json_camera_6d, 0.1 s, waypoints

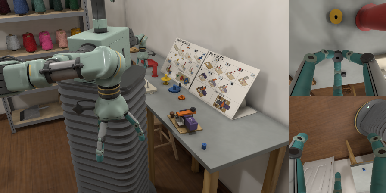R -90 129 747, 3 90 44, 37 -42 83, 142, tips 0 -82 147, 71 41 147, -71 41 147. L -13 -221 2025, 3 90 44, 64 33 -70, 19, tips 0 19 146, 14 -8 145, -15 -9 145. Base. Camera 732, -3 -90 -44
{"right": {"position": [-0.090, 0.129, 0.747], "rotation": [-0.930, -0.137, 0.342, 0.367, -0.419, 0.830], "gripper": 0.142, "thumb": [0.000, -0.082, 0.147], "index": [0.071, 0.041, 0.147], "middle": [-0.071, 0.041, 0.147]}, "left": {"position": [-0.013, -0.221, 2.025], "rotation": [0.771, -0.299, 0.563, 0.637, 0.325, -0.699], "gripper": 0.019, "thumb": [0.000, 0.019, 0.146], "index": [0.014, -0.008, 0.145], "middle": [-0.015, -0.009, 0.145]}, "base": [0.000, 0.000, 0.000]}

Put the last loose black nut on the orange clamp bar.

{"right": {"position": [-0.091, 0.130, 0.747], "rotation": [-0.930, -0.137, 0.342, 0.367, -0.420, 0.830], "gripper": 0.142, "thumb": [0.000, -0.082, 0.147], "index": [0.071, 0.041, 0.147], "middle": [-0.071, 0.041, 0.147]}, "left": {"position": [-0.013, -0.279, 1.989], "rotation": [0.771, -0.298, 0.563, 0.636, 0.325, -0.700], "gripper": 0.004, "thumb": [0.000, 0.008, 0.141], "index": [0.004, -0.002, 0.139], "middle": [-0.003, 0.000, 0.138]}, "base": [0.000, 0.000, 0.000]}
